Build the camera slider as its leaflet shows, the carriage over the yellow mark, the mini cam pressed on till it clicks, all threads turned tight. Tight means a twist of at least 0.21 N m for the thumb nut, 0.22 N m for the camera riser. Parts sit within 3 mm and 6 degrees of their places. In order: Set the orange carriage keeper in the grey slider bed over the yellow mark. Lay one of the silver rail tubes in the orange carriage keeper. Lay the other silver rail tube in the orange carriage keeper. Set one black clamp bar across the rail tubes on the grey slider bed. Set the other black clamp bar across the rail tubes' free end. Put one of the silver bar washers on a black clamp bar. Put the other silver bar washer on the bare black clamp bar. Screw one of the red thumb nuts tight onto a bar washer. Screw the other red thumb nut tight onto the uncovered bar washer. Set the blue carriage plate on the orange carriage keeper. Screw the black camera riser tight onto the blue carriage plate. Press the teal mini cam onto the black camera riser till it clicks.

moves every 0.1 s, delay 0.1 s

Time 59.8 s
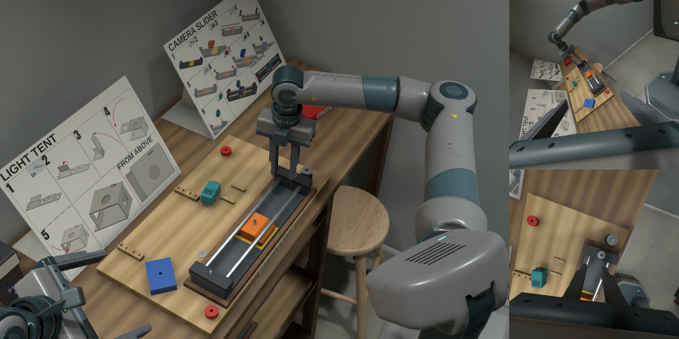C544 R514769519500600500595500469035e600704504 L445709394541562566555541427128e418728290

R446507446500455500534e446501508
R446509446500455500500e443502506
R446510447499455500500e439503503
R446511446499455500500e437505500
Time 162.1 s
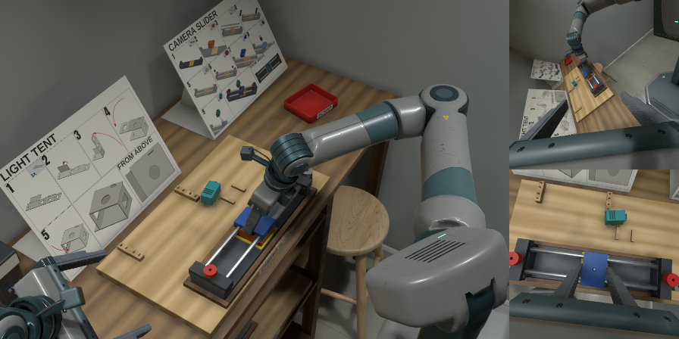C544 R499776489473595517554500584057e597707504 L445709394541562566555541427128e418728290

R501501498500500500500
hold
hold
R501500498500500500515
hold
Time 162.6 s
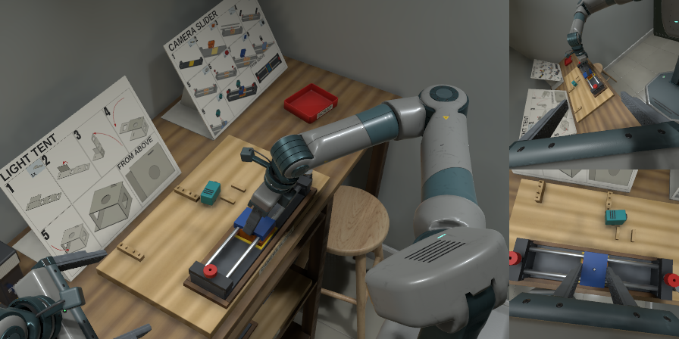C544 R499777489473595517553500584057e597707504 L445709394541562566555541427128e418728290

hold
hold
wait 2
R503491498
R506483498500498500500
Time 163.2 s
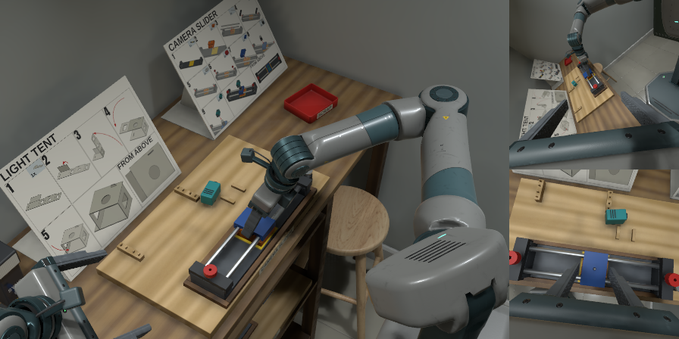C544 R499777489473595517553500584072e597707504 L445709394541562566555541427128e418728290

R512471504502489497500
R518465512503478493500
R525469526504467489500
R530478537505461487500
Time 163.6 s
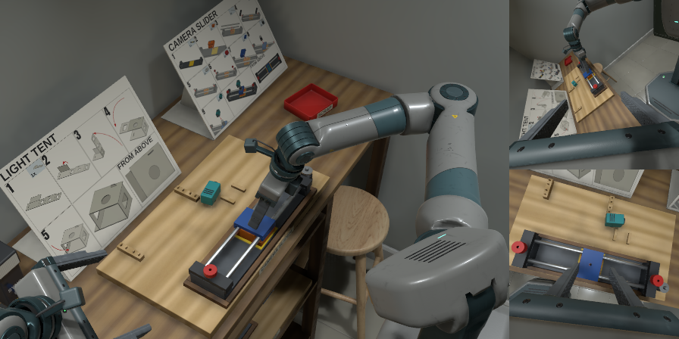C544 R503769491475596515541496591072e601705504 L445709394541562566555541427128e418728290

R533490545504457486500
R535497549504454486500
R535503552503453487504
R535507552502452488500
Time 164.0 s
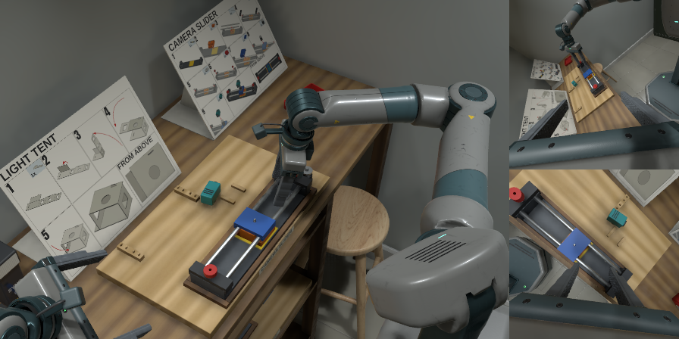C544 R513765506484598509492489599072e609703501 L445709394541562566555541427128e418728290

R535509552501452488500
R535512552500451489500
R535513552499451489500
R530512545498458491500
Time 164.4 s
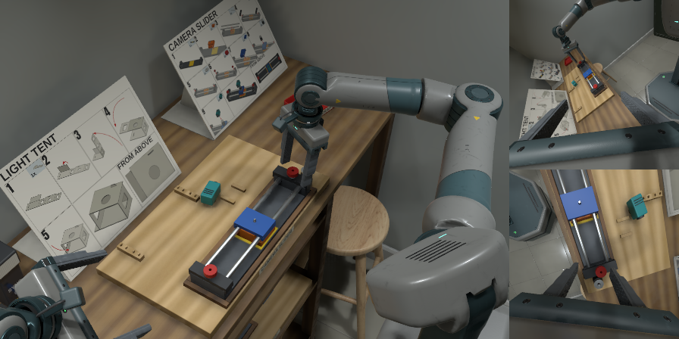C544 R525769524493600503440493580076e612703500 L445709394541562566555541427128e418728290

R523509534499467493500
R514505520499480496500
hold
hold
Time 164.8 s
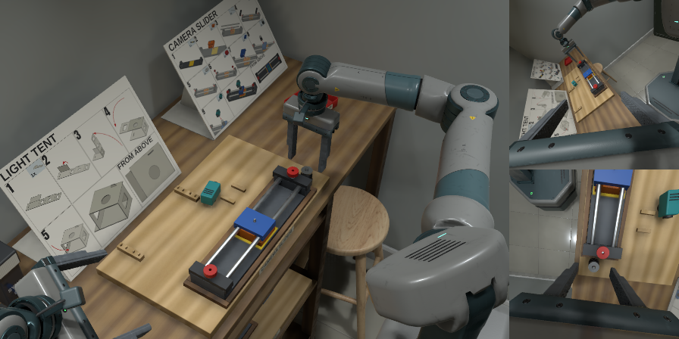C544 R532772535500600499416500554076e610704501 L445709394541562566555541427128e418728290

R501499499501499500500
hold
hold
hold
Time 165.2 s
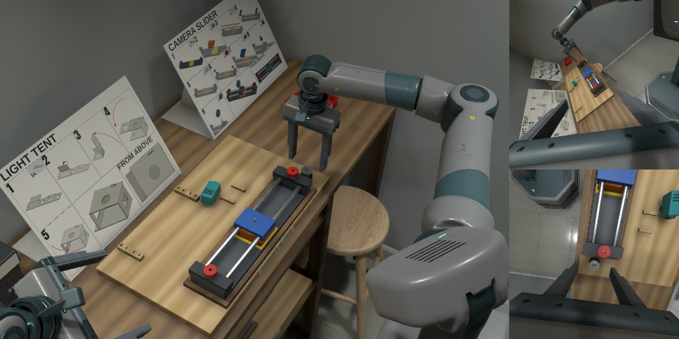C544 R532772535500600500415500552076e610704501 L445709394541562566555541427128e418728290

R500511499500500500480
R500523499
R500534499
R500535499501500500500
R501529499
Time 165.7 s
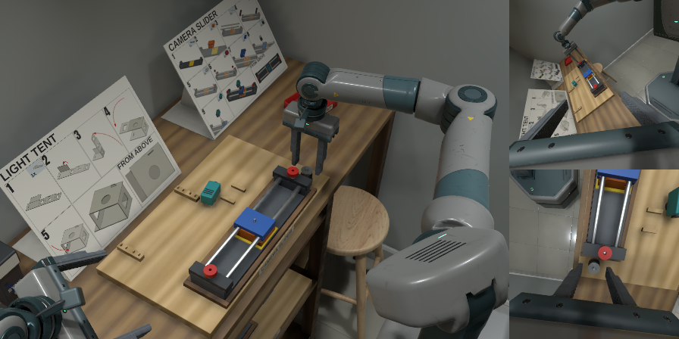C544 R532778535500600499415500552056e610705501 L445709394541562566555541427128e418728290

R501519499
R501510498
R500505498
hold
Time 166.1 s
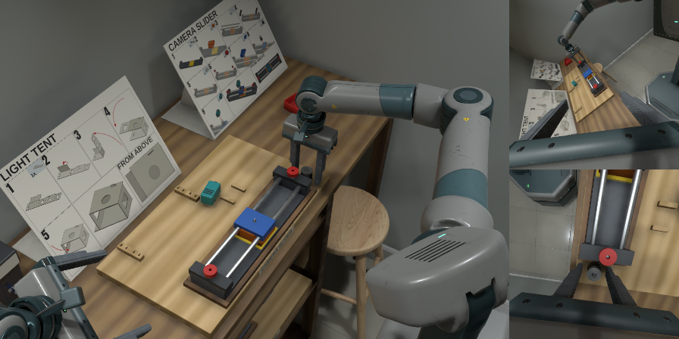C544 R532787536500600500415500552056e609706501 L445709394541562566555541427128e418728290

R500501499
hold
R501499499500500500460
R501498499500500500460
